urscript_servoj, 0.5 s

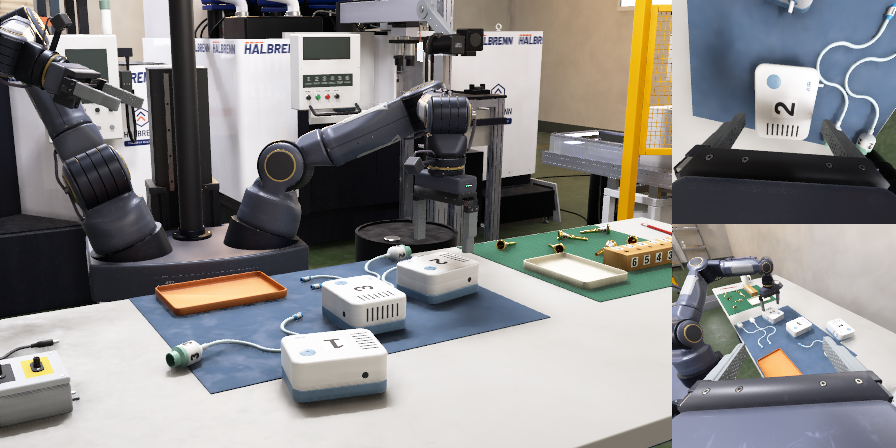R joints -8 -23 -14 117 43 67 89, 328 -153 352, 39 84 -38, 92 -39 7, 110. L joints 60 49 80 85 -67 92 129, 482 381 102, 0 -1 -100, -94 -33 0, 110. Torso joints 481. Camera 1726 -245 466, -92 31 -24, 32 95 0
servoj([-0.1470, -0.4028, -0.2496, 2.0343, 0.7418, 1.1770, 1.5547]) # right
rq_move(0) # right
servoj([1.0508, 0.8543, 1.3895, 1.4808, -1.1635, 1.6068, 2.2507]) # left
rq_move(0) # left
set_torso([0.481])

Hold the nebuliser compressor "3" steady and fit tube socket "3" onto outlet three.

servoj([-0.2216, -0.3124, -0.2326, 2.0329, 0.6699, 1.0821, 1.2377]) # right
rq_move(30) # right
servoj([0.9478, 0.9021, 1.3933, 1.4820, -1.2238, 1.6008, 1.9952]) # left
set_torso([0.480])
